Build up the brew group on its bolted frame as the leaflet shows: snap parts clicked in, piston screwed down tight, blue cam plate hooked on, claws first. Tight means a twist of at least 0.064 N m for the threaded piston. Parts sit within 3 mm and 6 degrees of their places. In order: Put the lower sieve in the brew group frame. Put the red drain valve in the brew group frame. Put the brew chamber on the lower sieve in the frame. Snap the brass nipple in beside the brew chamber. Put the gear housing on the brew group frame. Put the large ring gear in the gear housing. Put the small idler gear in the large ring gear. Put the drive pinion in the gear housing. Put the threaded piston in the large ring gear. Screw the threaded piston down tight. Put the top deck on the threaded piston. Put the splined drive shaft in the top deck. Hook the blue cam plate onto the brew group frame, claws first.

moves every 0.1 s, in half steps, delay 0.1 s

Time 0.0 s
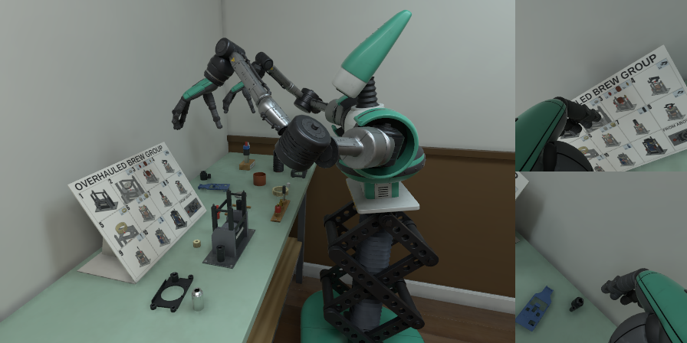C521 R482549579499600500401499512096t515488623i521606624m504606625r487607622l472604602e559546626 L459542473500600500599500488096t515512623i521394624m504394625r487393622l472396602e525541414

hold
R502494501 L502494501
R502484501e501488498 L503484499e498500506
R503470499e503476497 L504470499e496492511
R503456499e504464495 L504456499e497482516
R504450499e503460492 L504450499499500502500e495474520
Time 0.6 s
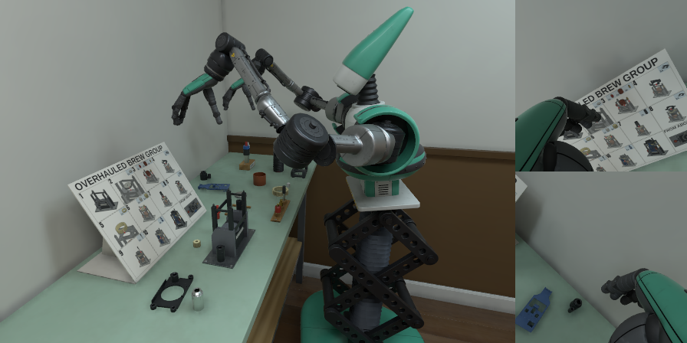C521 R482545579499600500401499512096t515488623i521606624m504606625r487607622l472604602e559544625 L459538473500600500599500488096t515512623i521394624m504394625r487393622l472396602e525540415

R503448499499500502500e505456493 L502448501e499468516
R501456498e506460496 L500458500e502468511
R500464500e506460496 L498464499e503468510
R499460502e506456496 L498460499e502466511
R499460502e506454496 L500458500e506462508
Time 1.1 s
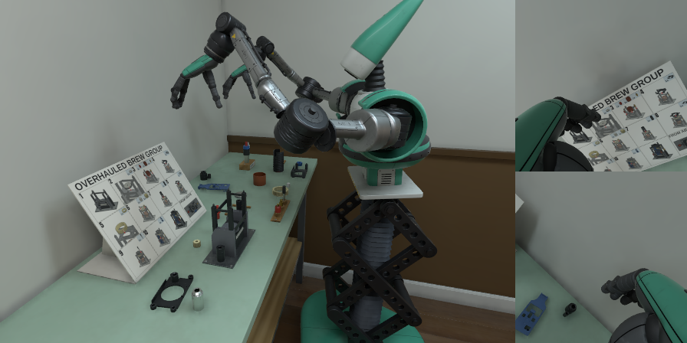C521 R482533579498600500401498512096t515488623i521606624m504606625r487607622l472604602e560534624 L459526473499600500599501488096t515512623i521394624m504394625r487393622l472396602e525533419

R500456500e504452495 L502456501e502460511
R501456498e504454495 L500458500e503462510
R501456498e504454495 L500458500e503462510
R500454500e506452496 L498456499e503460510
R497454501e506448496 L499452502e502458511
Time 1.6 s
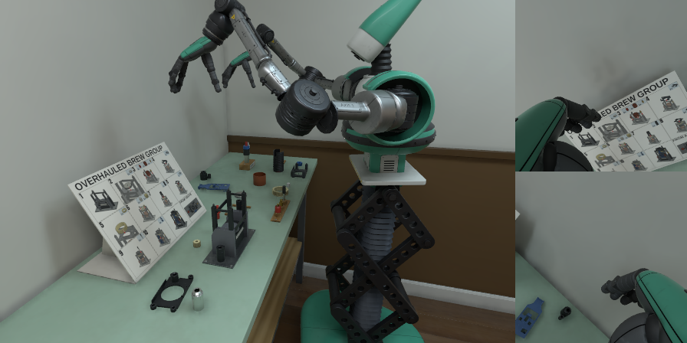C521 R482522579498600500401498512096t515488623i521606624m504606625r487607622l472604602e561522623 L459515473499600500599501488096t515512623i521394624m504394625r487393622l472396602e525523421

R499454502e503448497 L499454502501500498500e502458511
R500452500501500498500e503448497 L500452500e500458511
R500454500e503450497 L498456499e500462511
R498458499e503452497 L498458499e500464511
R498466499e506458502 L498466499e499470508
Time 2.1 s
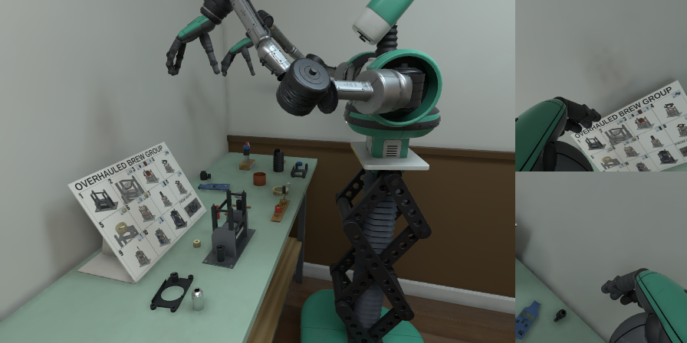C521 R482510579499600500401499512096t515488623i521606624m504606625r487607622l472604602e562509622 L459503473500600500599500488096t515512623i521394624m504394625r487393622l472396602e526513424

R500476500e506468502 L500476500e499482508
L500490500e497496509
hold
hold
hold
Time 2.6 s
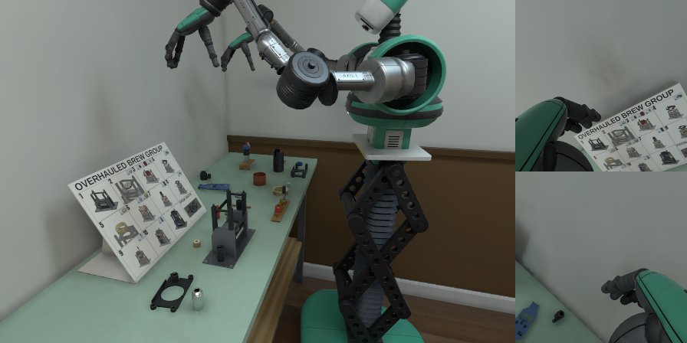C521 R482507579500600500401499512096t515488623i521606624m504606625r487607622l472604602e563503622 L459500473500600500599500488096t515512623i521394624m504394625r487393622l472396602e526509426

hold
R500496500
hold
Ri498500500m500487500r500495501
Ri496500500m500461491r500472499l501485506
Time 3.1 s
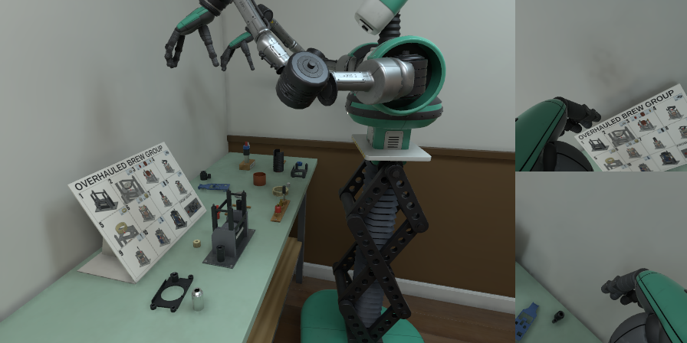C521 R482506579499600500401499512096t515488623i521606624m504606625r487607622l472604602e563503622 L459499473500600500599500488096t515512623i521394624m504394625r487393622l472396602e525509426

Ri495500500m501443468r501440477l505454502
Rm502453453r502441452l507436478
Ri498500500m502476459r504465447l506452454
Rm501494478r502491466l504479458
Rl501499476
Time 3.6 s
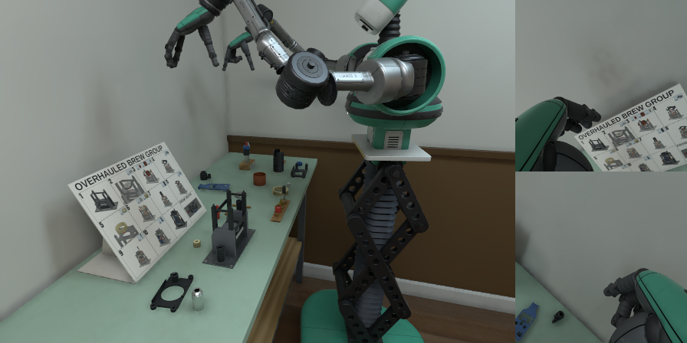C521 R482506579499600500401499512071t515488623i516604624m506544578r490540573l478537574e563503622 L459499473500600500599500488096t515512623i521394624m504394625r487393622l472396602e525509426

hold
Rr500500499
R500500500497500501500
R496504499495500502500
R494508500490500505500
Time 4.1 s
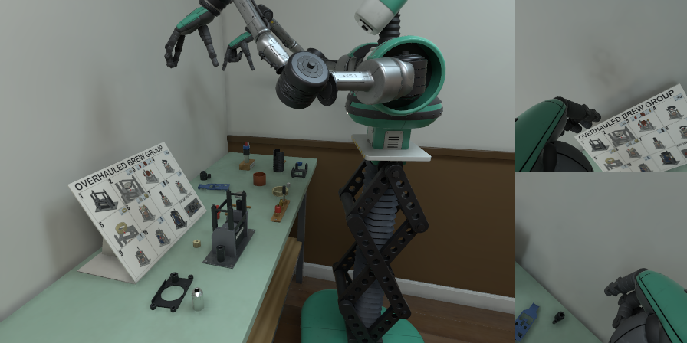C521 R481506579499600499401499512072t515488623i516605624m506544575r490540566l478539560e563503622 L459499473500600500599500488096t515512623i521394624m504394625r487393622l472396602e525509426

R489512500485500507500
R487516502480500510500
R485518501475502512500
R484518503469502515500
R483516505466504518500
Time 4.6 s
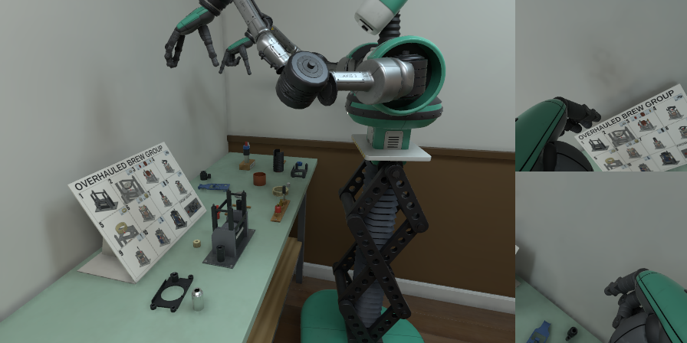C521 R478510579491598483401493513072t515488623i516605624m506544575r490540566l478539560e566507624 L459499473500600500599500488096t515512623i521394624m504394625r487393622l472396602e525509426

R484514509464506519500
R487510512460506522500e547534523
R488504517458508523500e553534523
R493500521455510525500e560530523
R497490527454510528500e565526520
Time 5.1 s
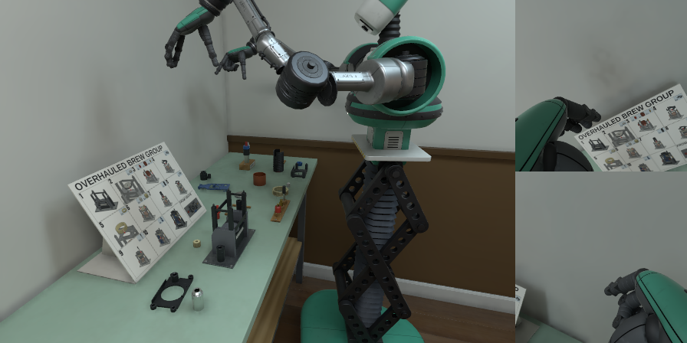C521 R473512580473584453404482522072t515488623i516605624m506544575r490540566l478539560e577515630 L459499473500600500599500488096t515512623i521394624m504394625r487393622l472396602e525509426

R502484530453510530500
R507472534453512530500
R512466538449516531500e575496516
R515456543443520529500e574490513
R516452546438520525500e562476509
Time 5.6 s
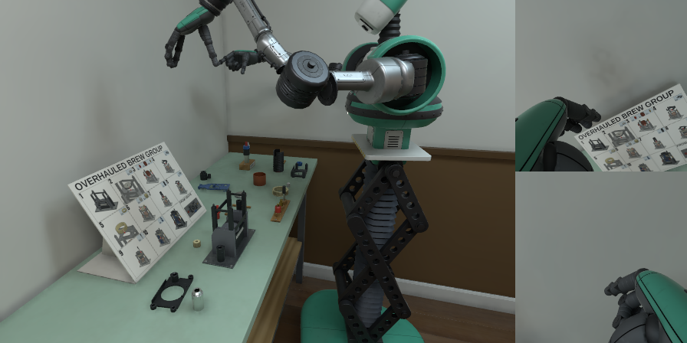C521 R474505588449549429414472542072t515488623i516605624m506544575r490540566l478539560e594518635 L459499473500600500599500488096t515512623i521394624m504394625r487393622l472396602e525509426

R520450539438514521500e556468505
R522450527439506517500
R526450516443498516500
R529448508447492513500
R528444505455488508500e527444497 L500500500e498500499
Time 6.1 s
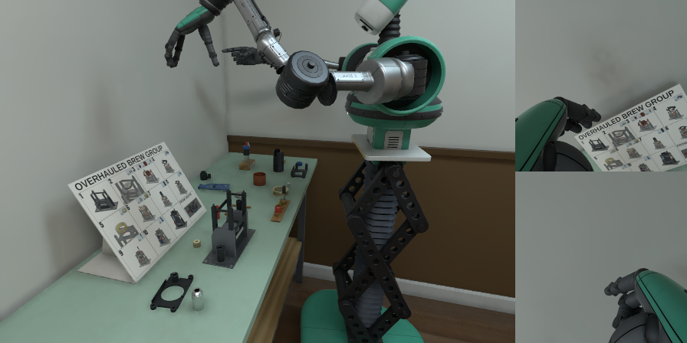C521 R479490595440500420420486559072t515488623i516605624m506544575r490540566l478539560e607511637 L459499473500600500599500488096t515512623i521394624m504394625r487393622l472396602e525509426

R521436505463486502500e515428493
R511432493473484497500e506418489
R502432475479482495500e493422485
R493434453484478492500e481424483
R488446430485472488500e467426478
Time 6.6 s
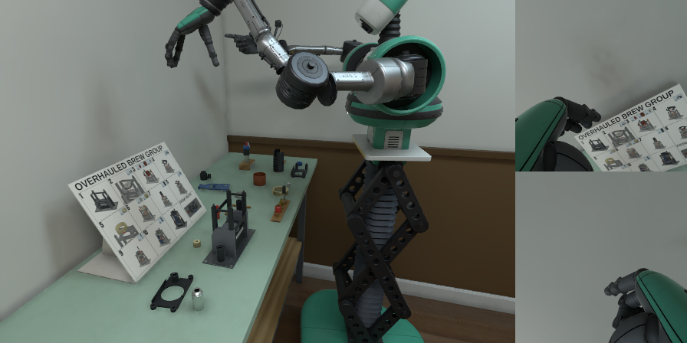C521 R483474592452479415413501549072t515488623i516605624m506544575r490540566l478539560e610494635 L459499473499600500599500488096t515512623i521394624m504394625r487393622l472396602e525509426

R485456410484468484500e457432477
R484470395484466480500e449442476
R486482383485464476500e443452474
R487492379486462474500e440460473
R491502378486462472500e438468472
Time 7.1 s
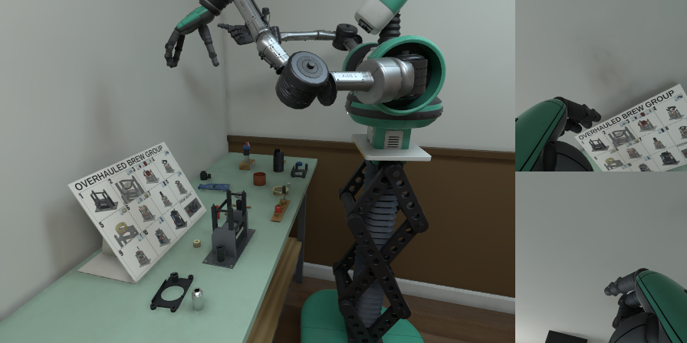C521 R481465570472474408405519524072t515488623i516605624m506544575r490540566l478539560e599478629 L459499473500600500599500488096t515512623i521394624m504394625r487393622l472396602e525509426

R495506380487464470500e438474472
R500512386489468471500e441484475
R505514396491470471500e445490477
R507516407490472473500e448496478
R510516417491476476500e455498478
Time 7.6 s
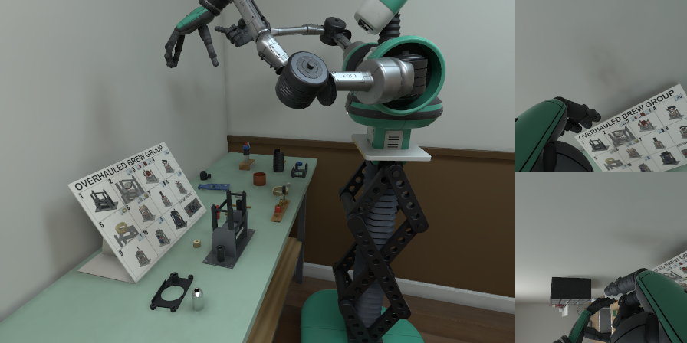C521 R481467540494469405410543492072t515488623i516605624m506544575r490540566l478539560e584472622 L459499473500600500599500488096t515512623i521394624m504394625r487393622l472396602e525509426

R510514429493480478500e462500481
R510510442494482481500e469502485
R509508455496486486500e474502489
R507506468497490490500e482502492
R506504483498494493500e491500495
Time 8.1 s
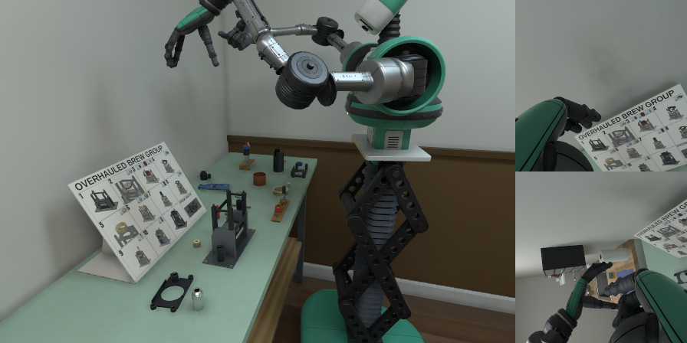C521 R484471522505464407423558474072t515488623i516605624m506544575r490540566l478539560e574472617 L459499473500600500599500488096t515512623i521394624m504394625r487393622l472396602e525509426

R502502494
hold
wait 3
R501500503
R502500507499502497500
R500502513496504494500
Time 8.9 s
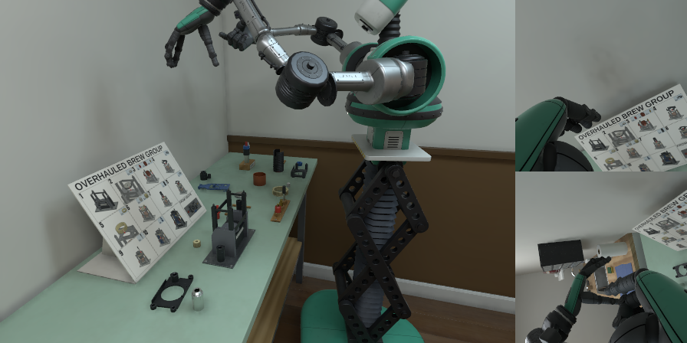C521 R485471520506463407425560472072t515488623i516605624m506544575r490540566l478539560e573472616 L459499473500600500599500488096t515512623i521394624m504394625r487393622l472396602e525509426

R500502519493506491500e514498507
R499504527491506489500e519494507
R501504534490508486500e525492509
R501506540487510483500e528496512
R501506547484512480500e531496513
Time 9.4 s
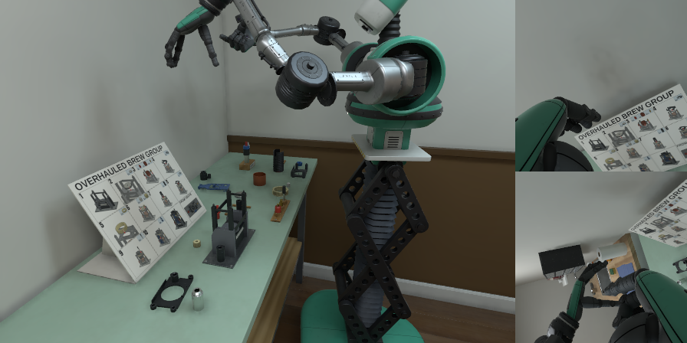C521 R484472526498458409429564472072t515488623i516605624m506544575r490540566l478539560e577472618 L459499473500600500599500488096t515512623i521394624m504394625r487393622l472396602e525509426

R501508553481514476500e535498514
R500510559478514473500e540498514
R502512566472516471500e542502514
R503514571468518470500e545504518
R505516576464520469500e548508519
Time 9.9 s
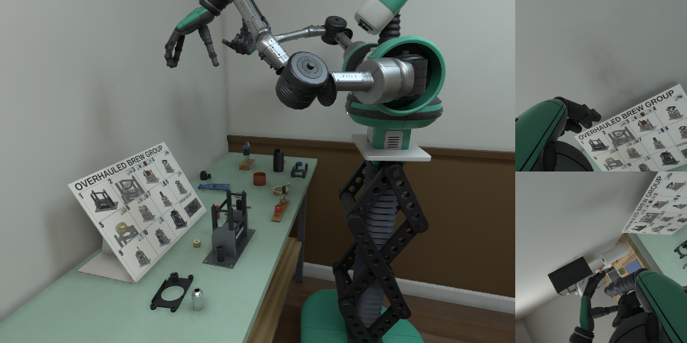C521 R483474540477445420440573467072t515488623i516605624m506544575r490540566l478539560e586471622 L459499473500600500599500488096t515512623i521394624m504394625r487393622l472396602e525510426

R508522579461520467500e550510520
R512528582455520465500e550516520
R513532583449520465500e550520520
R516540582443520463500e550528520
R518550576440520460500e550534520
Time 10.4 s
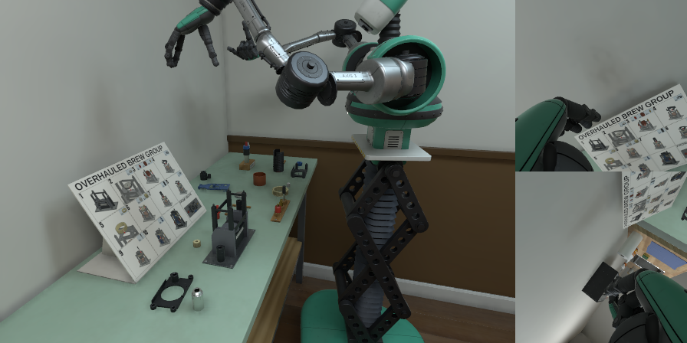C521 R484479562446433449455574449072t515488623i516605624m506544575r490540566l478539560e599474627 L459499473500600500599500488096t515512623i521394624m504394625r487393622l472396602e525509426

R521558567434518458500e548536519
R525566555430516459500e544544520
R529570544427516460500e540548518
R533564528430514469500e535562521
R535550510439512481500e528566518
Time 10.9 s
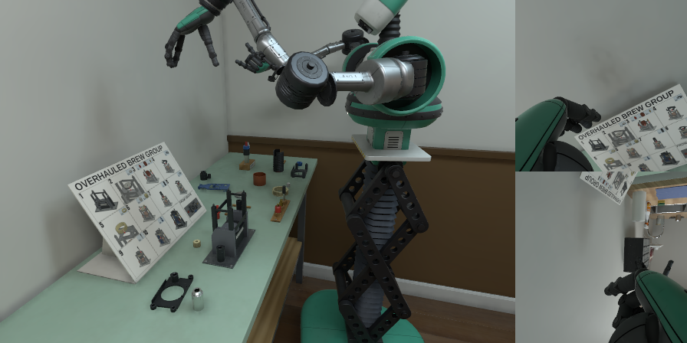C521 R488495580418442497469549419072t515488623i516605624m506544575r490540566l478539560e610484632 L459499473500600500599500488096t515512623i521394624m504394625r487393622l472396602e525510426

R532544492439512485500e515576518
R521548488412508478500e502582518
R508552496378502474500e485580514
R496554505361498475500
R494556506359498479500
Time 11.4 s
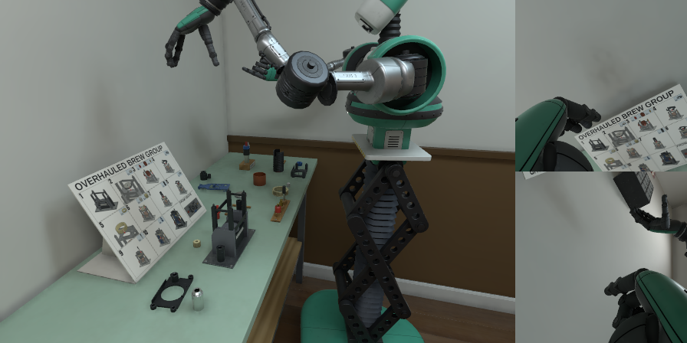C521 R494508582410473534467489406072t515488623i516605624m506544575r490540566l478539560e613503636 L459499473500600500599500488096t515512623i521394624m504394625r487393622l472396602e525509426

R493554502362498482500
R496558494364498484500
R498558487367500487500e467558497
R502560482370502489500e466550494
R504558476374506492500e462548493
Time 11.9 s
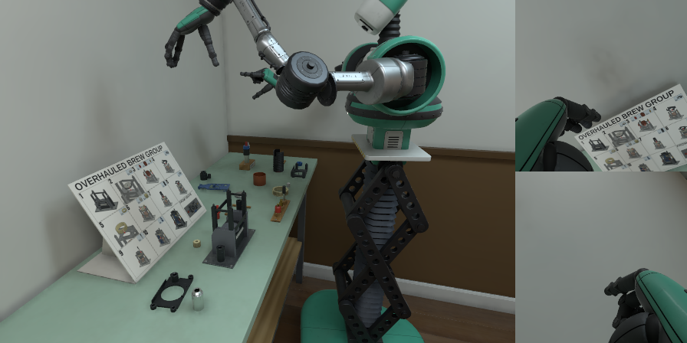C521 R492524582409529529461416462072t515488623i516605624m506544575r490540566l478539560e605518636 L459499473500600500599500488096t515512623i521394624m504394625r487393622l472396602e525509426

R505560474378510491500e460552488
R506562470382514491500e457550485
R497574473400520482500e449548482
R476580485447520465500e442542478
R458576494499510449500e440532477
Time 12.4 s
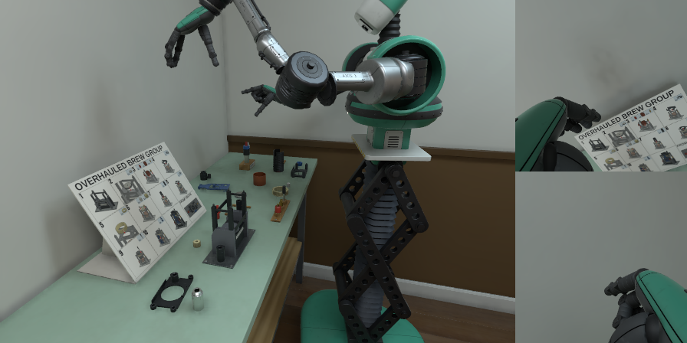C521 R493542573414550488455436562072t515488623i516605624m506544575r490540566l478539560e595530633 L459499473500600500599500488096t515512623i521394624m504394625r487393622l472396602e525509426

R455558497529496442500e447518482
R460546493534486444500
R467536486529480447500
R474528478525476452500
R479520474522470455500e456502480
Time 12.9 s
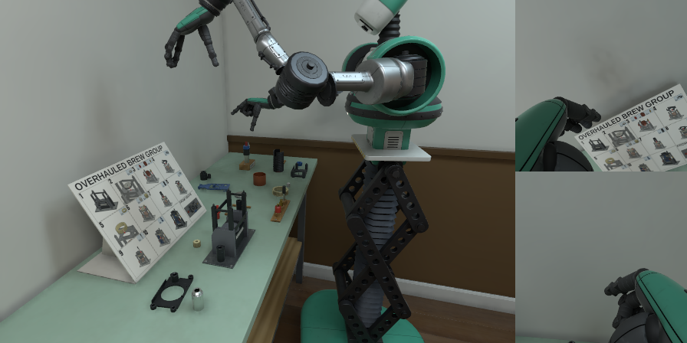C521 R484559572445583497429455554072t515488623i516605624m506544575r490540566l478539560e581535628 L459499473500600500599500488096t515512623i521394624m504394625r487393622l472396602e525510426

R483514469518468460500e460502480
R487506466517466464500e460500480
R490498463513464469500e462494481
R494496462510462472500e466494482
R496492463509464475500
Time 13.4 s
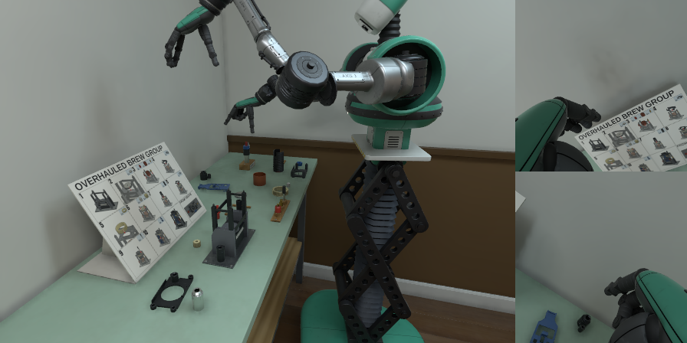C521 R481563564476597501406477524072t515488623i516605624m506544575r490540566l478539560e571535622 L459499473500600500599500488096t515512623i521394624m504394625r487393622l472396602e525509426

R497490465507466479500
R499488466506468483500
R500486468503470486500
R499484472501472490500
R500486477501476492500
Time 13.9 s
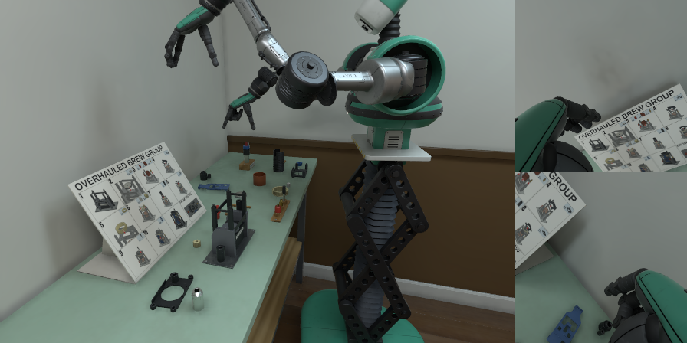C521 R481560555493600503400494495072t515488623i516606624m506544575r490540566l478539560e564533618 L459499473500600500599500488096t515512623i521394624m504394625r487393622l472396602e525509426

R501488479500480494500
R501492484500486494500
R502492488501490496500
R503494492501492498500
hold
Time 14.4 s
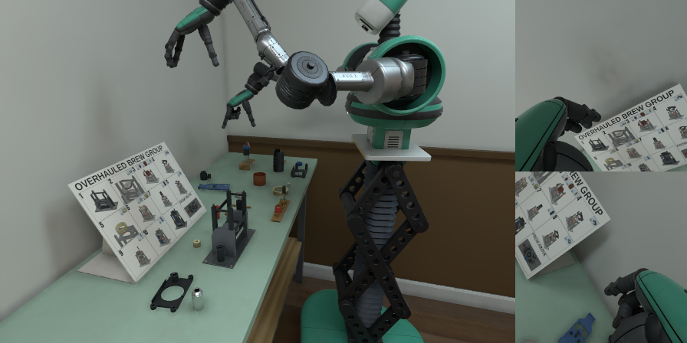C521 R482558550499600504402500479072t515488623i516605624m506544575r490540566l478539560e560531616 L459499473500600500599500488096t515512623i521394624m504394625r487393622l472396602e525509426

R500500500
hold
hold
R500514500t500501500i500499500
R500536500t500506502i499494502
R502568501t500511501i500489501
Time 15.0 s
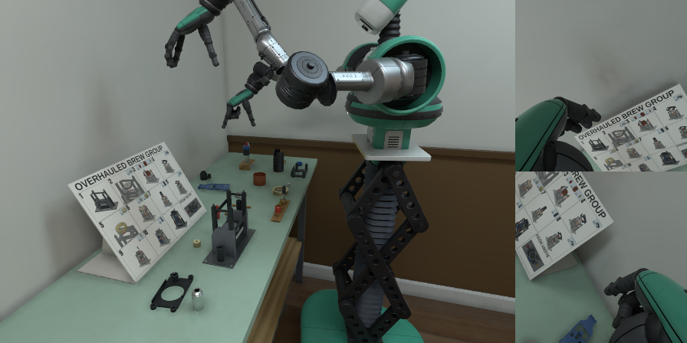C521 R482558550499600503403500477071t515488623i516605624m506544575r490540566l478539560e560532616 L459499473500600500599500488096t515512623i521394624m504394625r487393622l472396602e525509426

R502594501t500514501i500485499
R502608501t500512498i500488496
R502612501t500509493i500491491
R501610498
R501612498t500503494i500497494
